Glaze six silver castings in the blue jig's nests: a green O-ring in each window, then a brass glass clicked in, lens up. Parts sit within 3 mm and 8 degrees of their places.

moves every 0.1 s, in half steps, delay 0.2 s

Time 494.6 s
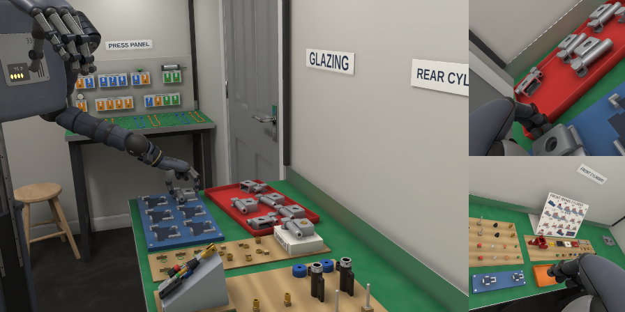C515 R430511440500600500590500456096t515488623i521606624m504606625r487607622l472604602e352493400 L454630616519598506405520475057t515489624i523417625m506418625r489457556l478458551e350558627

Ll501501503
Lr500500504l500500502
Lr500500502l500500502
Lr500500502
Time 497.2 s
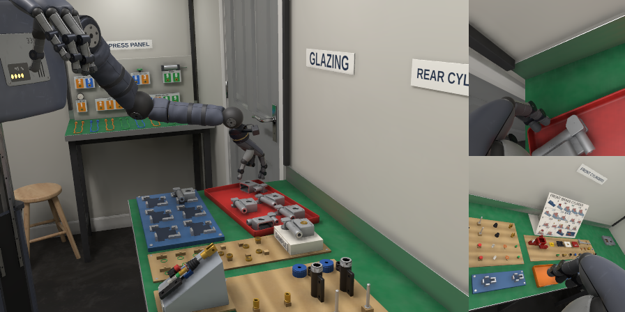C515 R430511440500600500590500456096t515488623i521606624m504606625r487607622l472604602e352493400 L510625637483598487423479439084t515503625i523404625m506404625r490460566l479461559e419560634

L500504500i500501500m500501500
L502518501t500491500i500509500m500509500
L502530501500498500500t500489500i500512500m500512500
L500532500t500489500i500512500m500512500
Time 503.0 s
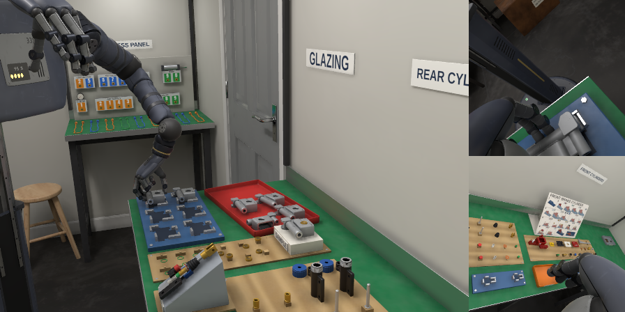C515 R430511440500600500590500456096t515488623i521606624m504606625r487607622l472604602e352493400 L430629609518598505595481525051t515488624i524422625m506422625r490458556l478459551e407531658

L500504500
hold
hold
Li498515498m501514497r499499500
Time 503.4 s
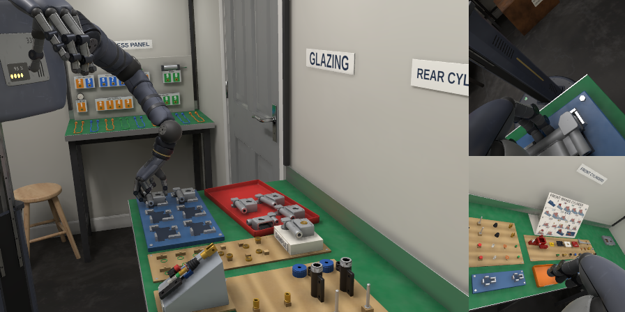C515 R430511440500600500590500456096t515488623i521606624m504606625r487607622l472604602e352493400 L430630609518598506595481525051t515488624i524422625m506422625r490458556l478459551e407532658

L500500500
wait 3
Lt501474495i499513498m499512497
Lt500489499i499506499m500505499
Lt500501500i500499500m500499500
Lt500502500i500498500m500498500
Lt500503500i500497500m500497500
Lt500503500i500496500m500496500
Lt500508500i500490500m500490500r500501502l500501501
Lt500512500i500486500m500485500r500502506l501502505
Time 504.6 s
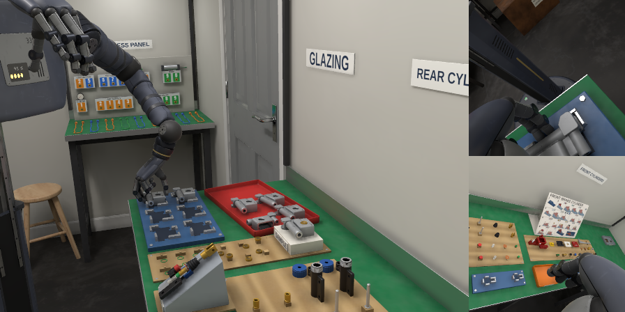C515 R430511440500600500590500456096t515488623i521606624m504606625r487607622l472604602e352493400 L430630609518598506595481525057t515491624i523419625m507419625r490457556l478459551e407532658

Lt500509500r500501505l500501504
Ll500501503
Lr500500502l500500502
Lm499500500r500500502
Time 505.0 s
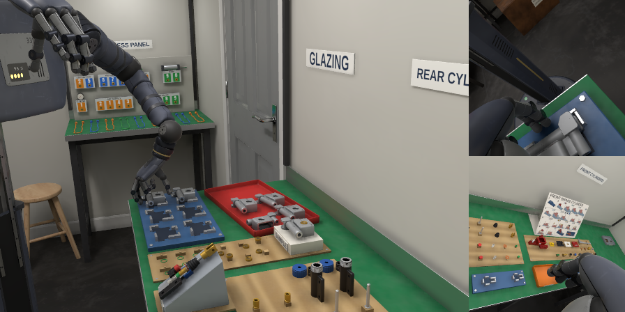C515 R430511440500600500590500456096t515488623i521606624m504606625r487607622l472604602e352493400 L430630609518598506595481525082t515502624i523405625m507405625r490459561l478460555e407532658

Ll501500502
Lr500500502
Lr500500502l501500502
hold
Lr500501501
L500484500
L500468500r500501501
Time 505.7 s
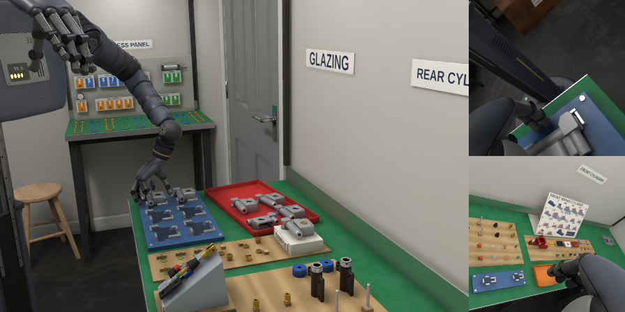C515 R430511440500600500590500456096t515488623i521606624m504606625r487607622l472604602e352493400 L430630609518598506595481525083t515503624i523405625m506404625r490459565l479461559e407532658

L511466493500494500500
L527472483499486502500
L553480471498474506500
L575484458497464510500
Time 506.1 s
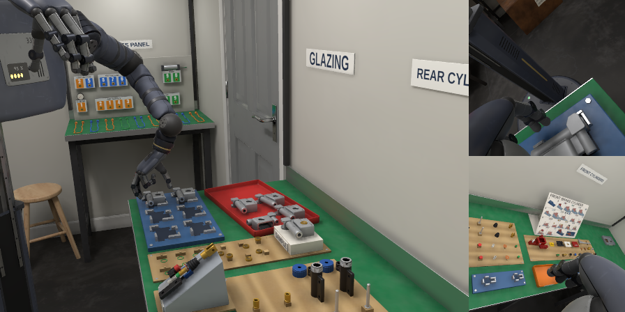C515 R430511440500600500590500456096t515488623i521606624m504606625r487607622l472604602e352493400 L432624608518598506594481528083t515503624i523405625m506404625r490460566l479460559e409527659

L592488448494454511500
L599492442492446509500
L601494440492442509500
L599496442490440510500
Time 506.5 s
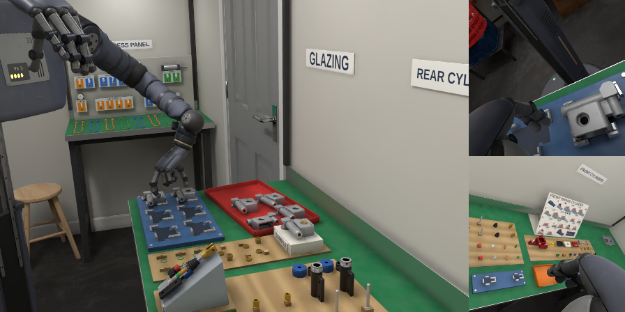C515 R430511440500600500590500456096t515488623i521606624m504606625r487607622l472604602e352493400 L449621598509599507582489556083t515503624i523405625m506404625r490460566l479460559e413536654

L600496445488440508500
L598498446488440505500
L596500447487440503500
L596502447486440501500
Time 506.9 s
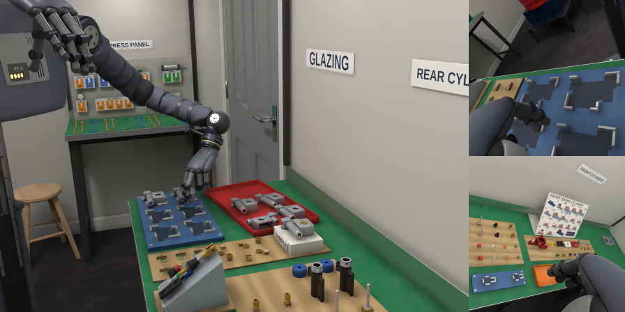C515 R430511440500600500590500456096t515488623i521606624m504606625r487607622l472604602e352493400 L471620585499600501549500587083t515503624i523405625m506404625r490460566l479460559e420550643

L598504446486440501500
L600504445486440499500
L594506448487444497500
L586510452490450497500
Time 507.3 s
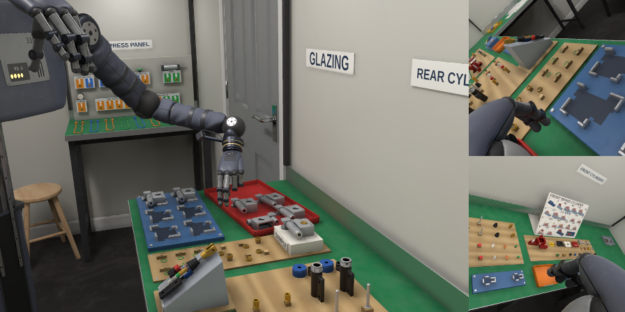C515 R430511440500600500590500456096t515488623i521606624m504606625r487607622l472604602e352493400 L492621572498599489505511599083t515503624i523405625m506404625r490460566l479460559e426559631

L575512458492460494500
L561512467495470493500
L541516479497478495500
L523518488497486497500
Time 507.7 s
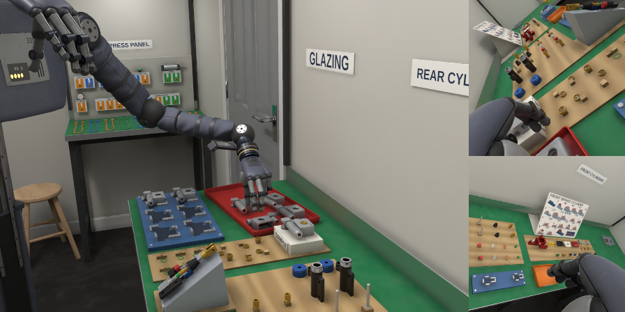C515 R430511440500600500590500456096t515488623i521606624m504606625r487607622l472604602e352493400 L510622562505598482472519594083t515503624i523405625m506404625r490460566l479460559e431564619

L509512495
L503504500501498498500
hold
hold
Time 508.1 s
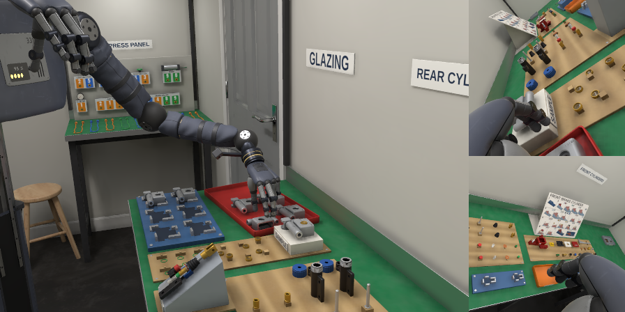C515 R430511440500600500590500456096t515488623i521606624m504606625r487607622l472604602e352493400 L515625559507598480464521591083t515503624i523405625m506404625r490460566l479460559e433566613

L502516504t500498500i500502500m500502500
L502532507498498499500t500489500i500511500m500511500
L502534504t500488500i500512500m500512500
L500528503t500489500i501512500m500512500
